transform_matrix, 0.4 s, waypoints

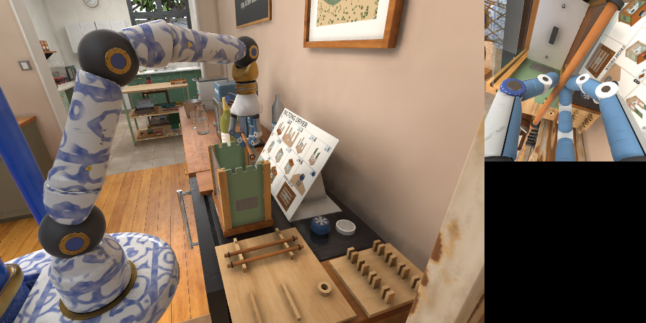R 491 199 263, 0 1 -100, 99 -13 0, 8, tips 0 -17 146, 7 5 146, -9 5 145. Base. Camera 303 -470 539, 21 87 -44, 96 -27 -6
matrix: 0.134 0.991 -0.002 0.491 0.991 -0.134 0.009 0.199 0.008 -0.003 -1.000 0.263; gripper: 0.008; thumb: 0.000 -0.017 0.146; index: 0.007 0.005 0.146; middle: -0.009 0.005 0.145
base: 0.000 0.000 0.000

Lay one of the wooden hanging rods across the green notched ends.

matrix: 0.019 1.000 0.006 0.488 1.000 -0.019 0.010 0.222 0.010 0.005 -1.000 0.244; gripper: 0.000; thumb: 0.000 -0.011 0.144; index: 0.005 0.001 0.144; middle: -0.009 0.003 0.145
